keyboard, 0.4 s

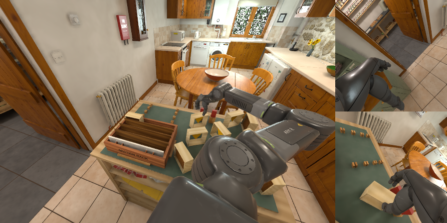R 215 471 613, -1 100 1, -32 -1 95, 55, tips 15 12 124, 24 81 125, 6 82 125, -10 40 66, -22 39 59. L -624 91 -194, 0 100 0, 84 0 -54, 96, tips 15 12 123, 21 -106 124, 4 -106 125, -13 -107 122, -28 -104 102. Base. Head -57 38. Camera 623, 0 62 79, 100 0 0

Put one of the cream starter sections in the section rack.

R> f22 w1
